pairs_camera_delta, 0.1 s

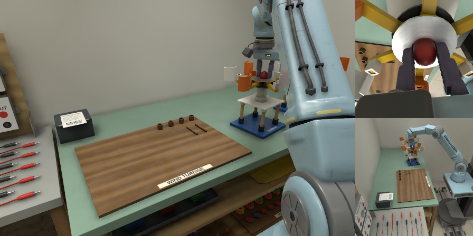R 296 -158 824, 3 91 42, 79 23 -56, 26. Base. Camera 417, -3 -91 -42

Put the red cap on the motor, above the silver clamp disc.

position x=+1 y=+2 z=+2 rotation rx=+0.1 ry=-0.1 rz=+0.0 grip=-8 | base forward=+0 left=+0 turn_left=+0.0
